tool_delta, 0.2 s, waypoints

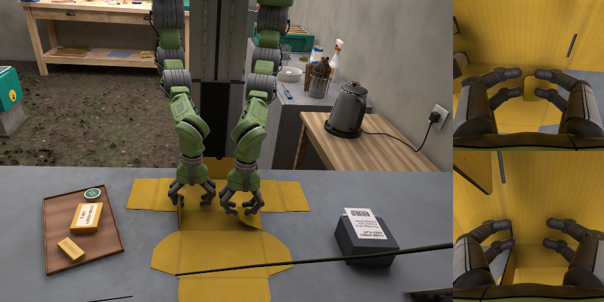R -64 670 742, 1 100 -6, 100 -1 8, 51, tips 18 -33 132, 18 35 132, -18 31 130, -18 -31 131. L 83 656 698, -1 100 -10, 100 2 9, 17, tips 18 15 129, 18 -18 130, -18 -18 131, -18 18 130. Base. Camera 674, 3 54 84, 100 -6 0

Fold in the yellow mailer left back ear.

R504508500500499500522t500491504i500515505m500500500r500500500 L498515483503504501501t500500500i500499501m500500500r500500500 B500500500
